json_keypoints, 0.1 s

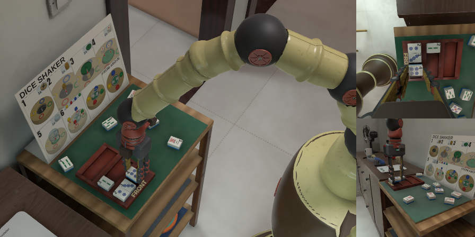R 609 182 74, 0 0 -100, 99 -15 0, 41. Camera 197 887 1396, 23 -56 -79, -90 -42 4
{"arm": {"points": [608.5, 182.4, 194.0, 578.8, 187.1, 73.9, 639.2, 177.8, 74.1]}}

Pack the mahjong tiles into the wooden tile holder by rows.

{"arm": {"points": [608.6, 182.2, 190.0, 581.5, 185.9, 69.9, 636.3, 178.4, 70.0]}}
